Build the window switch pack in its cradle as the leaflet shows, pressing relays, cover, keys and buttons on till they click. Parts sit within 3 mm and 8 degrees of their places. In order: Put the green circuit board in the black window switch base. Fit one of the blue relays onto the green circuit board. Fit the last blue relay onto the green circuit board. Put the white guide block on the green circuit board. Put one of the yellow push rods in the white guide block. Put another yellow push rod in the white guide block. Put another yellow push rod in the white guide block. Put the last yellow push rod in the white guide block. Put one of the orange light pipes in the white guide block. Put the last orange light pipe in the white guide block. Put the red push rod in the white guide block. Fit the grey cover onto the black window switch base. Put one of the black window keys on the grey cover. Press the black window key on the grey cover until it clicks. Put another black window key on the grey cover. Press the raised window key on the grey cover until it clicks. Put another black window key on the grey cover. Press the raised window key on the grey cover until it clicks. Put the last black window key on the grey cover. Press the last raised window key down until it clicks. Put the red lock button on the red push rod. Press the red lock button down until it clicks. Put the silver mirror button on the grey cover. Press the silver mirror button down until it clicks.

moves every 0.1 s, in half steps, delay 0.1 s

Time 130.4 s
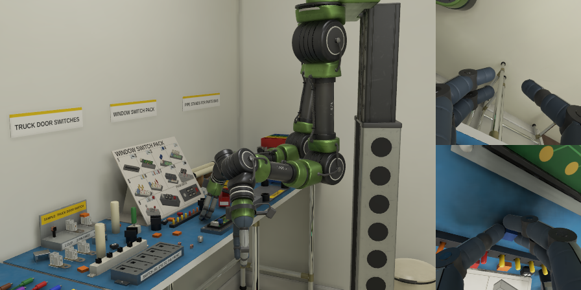C509 R487638678465594496509499400003t500488645i512503644m488513647e582578706 L515623540500600500504500400029t500524645i512477646m488477646e581579611

R502500502
hold
hold
hold
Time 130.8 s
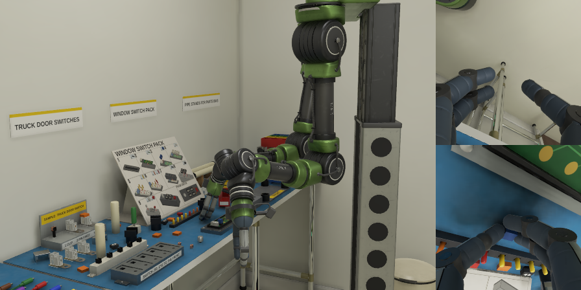C509 R487638678465594496509499400003t500487645i512503644m488513647e582578706 L514623540500600500504500400029t500524645i512477646m488477646e581579611

R502498500t500504498m500492497
Rt500501499m500497499
Rt500499500i500501500m500501500
Rt500498500i500502500m500502500
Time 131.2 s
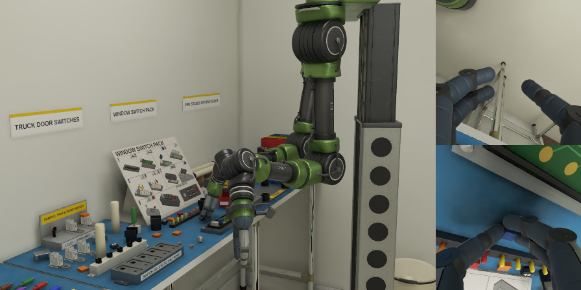C509 R487638678465594496509499400004t500487645i512503644m488513647e582578706 L515623540500600500504500400029t500524645i512477646m488477646e581579611

Rt500497500i500504500m500503500
Rt500496500i500505500m500504500
Rt500495500i500511501m500505499
Rt500497500i500510502m500503499
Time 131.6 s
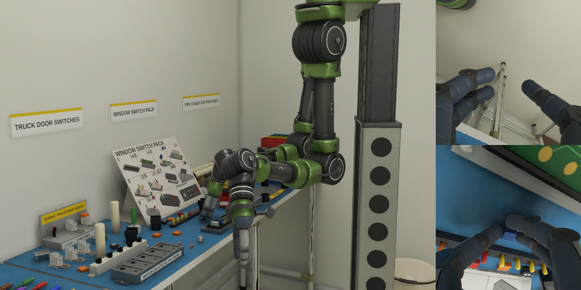C509 R487638678465594496509499400010t500484645i512506644m488516647e582578706 L515623540500600500504500400029t500524645i512477646m488477646e581579611

Ri500509502
hold
R502496502i500503501
R500484502
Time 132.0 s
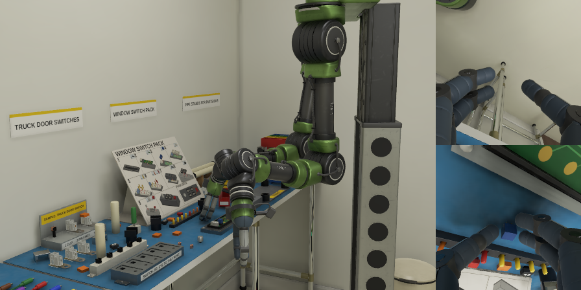C509 R487638678465594496509499400020t500481645i512517646m488519647e582578706 L515623540500600500504500400029t500524645i512477646m488477646e581579611

R500470502500498500500
R498470502496488497500t500503499i500498499m500497499
R496478501495478495500t500499500i500501500m500499500
R496488501491470494500t500502500i500498500m500498500
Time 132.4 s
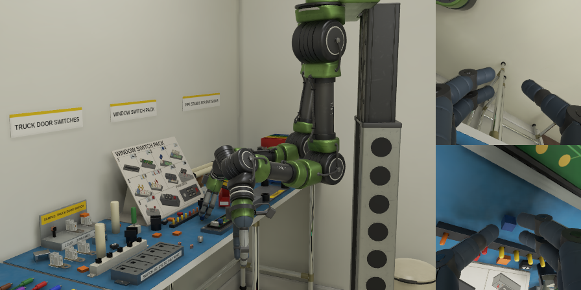C509 R486634678466594495512499401020t500481645i512518646m488518646e582578707 L515623540500600500504500400029t500524645i512477646m488477646e581579611

R493492503489466494500t500499501i500501501m500501501
R495494503489464494500
R493494503489464494500
R495494503489464492500
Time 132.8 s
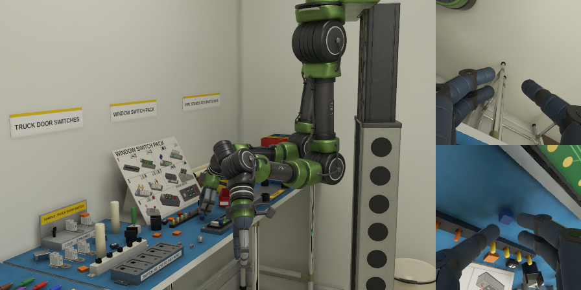C509 R485632678471594485528493404019t500482645i512517646m488518647e584579709 L515623540500600500504500400029t500524645i512477646m488477646e581579611

R494494501489464492500
R494496501491466494500
R494496501491468494500
R496496501492476497500
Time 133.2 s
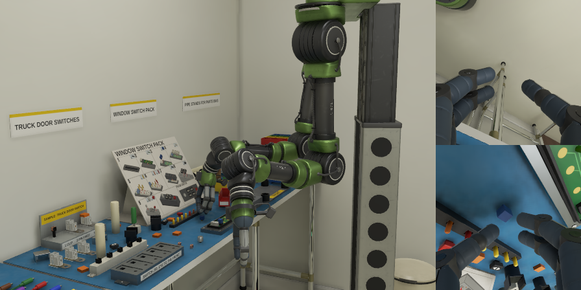C509 R484632677482594472551484415020t500481646i512518647m488518647e584579710 L515623540500600500504500400029t500524645i512477646m488477646e581579611

R498496502494484497500
R502498502498490500500
hold
hold
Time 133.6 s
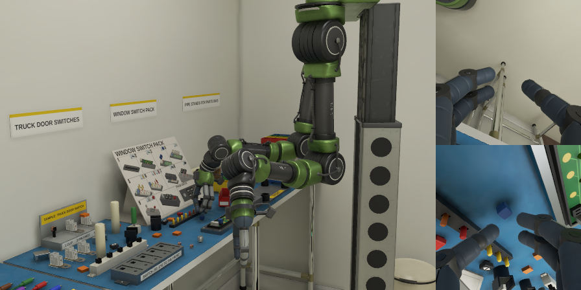C509 R483631677487593466560480423020t500481646i512518647m488518647e583579710 L515623540500600500504500400029t500524645i512477646m488477646e581579611

hold
R502502500500498500500
R502504500500492498500
R502506500498486498500
R500508500498484500500
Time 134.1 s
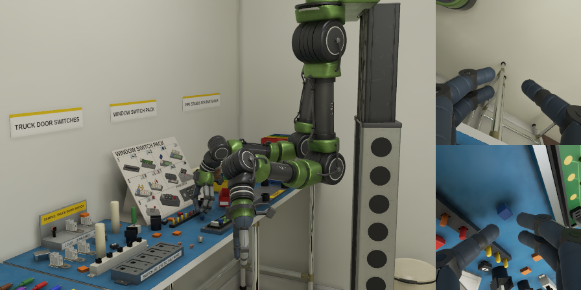C509 R484632677488593466562480424020t500481646i512518647m488518647e583579710 L515623540500600500504500400029t500524645i512477646m488477646e581579611

R500512500500484502500
R502514500500488500500
R502518500
R502518500
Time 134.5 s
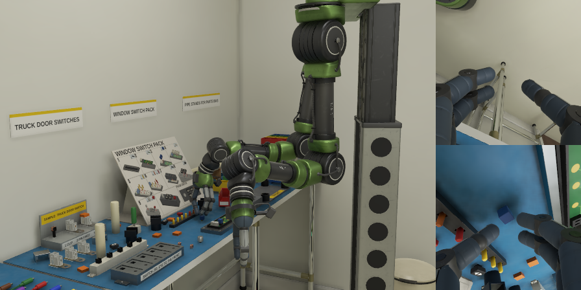C509 R484634677492593465569480430020t500481646i512518647m488518647e583579710 L515623540500600500504500400029t500524645i512477646m488477646e581579611

R502514500
hold
hold
hold
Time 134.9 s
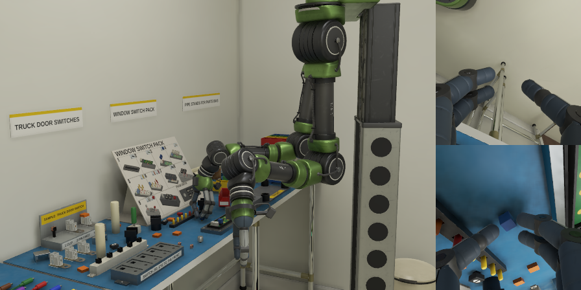C509 R484636677493593465570479431020t500481646i512518647m488518647e582579710 L515623540500600500504500400029t500524645i512477646m488477646e581579611

Rt500504500i500496500m500495500
Rt500505500i500495500m500494500
Rt500505500i500495500m500494500
Rt500505500i500495500m500494500
Rt500505500i500495500m500494500
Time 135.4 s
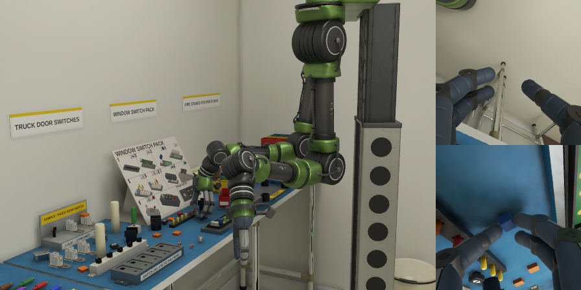C509 R484636677493593465570479431013t500485646i512514647m488514647e582579710 L515623540500600500504500400029t500524645i512477646m488477646e581579611

Rt500501500i500499500m500494500
Rt500501499i500498499m500496499
Rt500511495i500489496m500492496
Rt500522489i500481492m500485492
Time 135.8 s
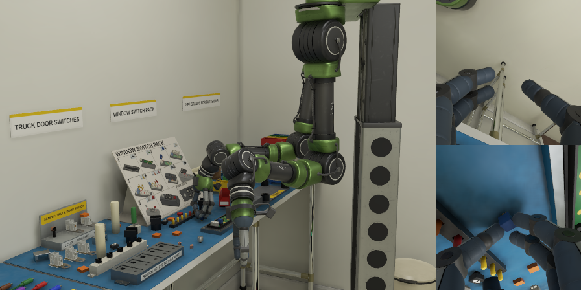C509 R484636677493593465569479431006t500487646i512513648m488508647e582579710 L515623540500600500504500400029t500524645i512477646m488477646e581579611

Rt500528484i500475488m500481489
R502496500t500524485i500473486
R505486493t500522487i500471485
R509474485m500489494
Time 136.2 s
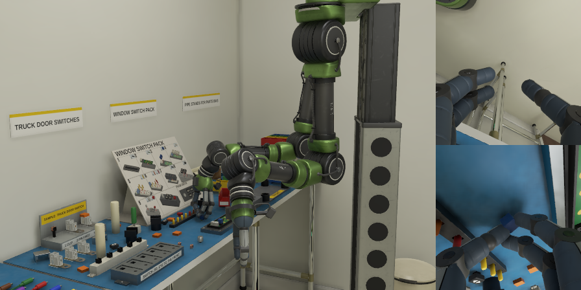C509 R484636677493593465569479431000t500493643i512514648m488498642e582579710 L515623540500600500504500400029t500524645i512477646m488477646e581579611

R514470476497502495500t500521488
R518472466494506487500
R522474455490512478500
R523476445487516471500
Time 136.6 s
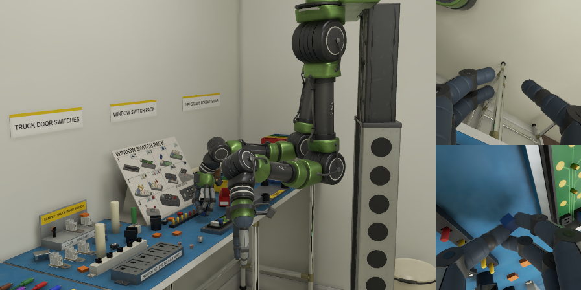C509 R485633674494593464569478431000t500493643i512514648m488497642e582579710 L515623540500600500504500400029t500524645i512477646m488477646e581579611

R526478440485516467500
R528480440485516467500
R527484448487514471500t500520489i500470484
R521490457490512476500
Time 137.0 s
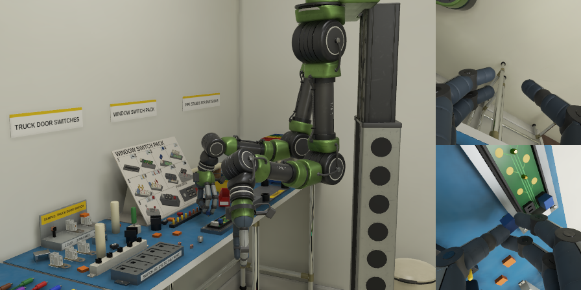C509 R490629664506590457557461427000t500493643i512514648m488497642e575577707 L515623540500600500504500400029t500524645i512477646m488477646e581579611

R517502468
R514510476497504493500
R511510486
R507506493498500500500
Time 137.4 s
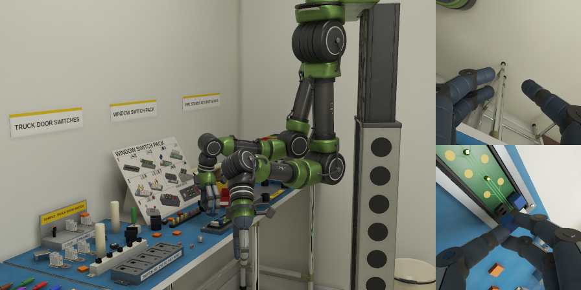C509 R493628656515586451546450426000t500493643i512514648m488497642e572576704 L515623540500600500504500400029t500524645i512477646m488477646e581579611

hold
hold
Rt500520490i500469483m500490494
hold
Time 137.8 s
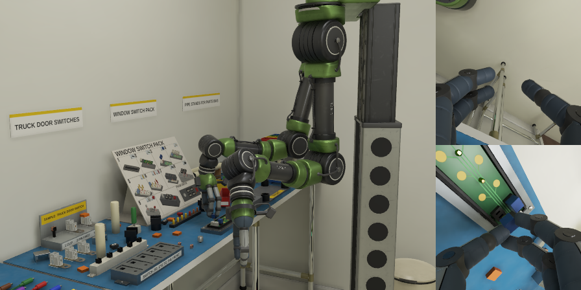C509 R494629655515586451546450427000t500493643i512514648m488497642e573577704 L515623540500600500504500400029t500524645i512477646m488477646e581579611

R502498502502504502500
R501500504503506505500
R501500504505508505500
R501502504505506505500
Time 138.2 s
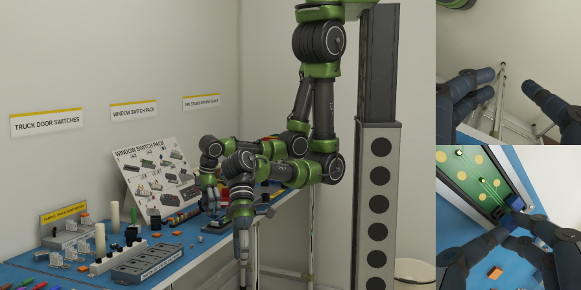C509 R494629655513586451545451425000t500492644i512514648m488497642e573577705 L515623540500600500504500400029t500524645i512477646m488477646e581579611

hold
R502500502502502502500
hold
hold
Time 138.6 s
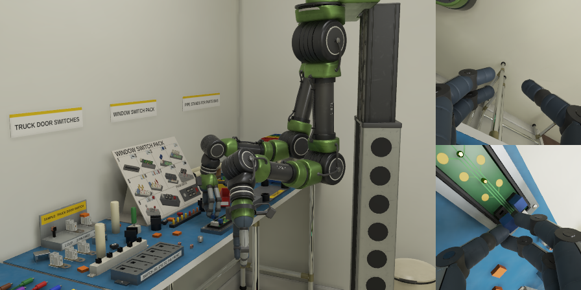C509 R494629655510588453544453423000t500492644i512514648m488497642e574577705 L515623540500600500504500400029t500524645i512477646m488477646e581579611

R500502500497494493500
R500506500494490489500
R498508502
R500506502497496495500i500469482
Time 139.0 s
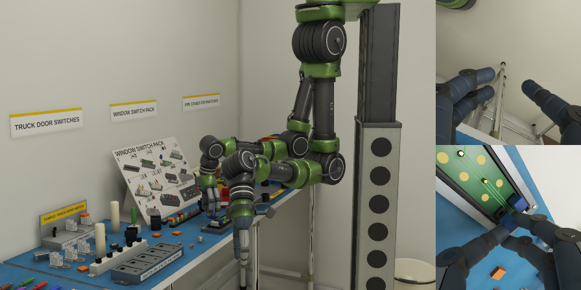C509 R494630655514587452544451425000t500492644i512514648m488497642e573576704 L515623540500600500504500400029t500524645i512477646m488477646e581579611

R502504500
R504504501
R504504501
R504506501
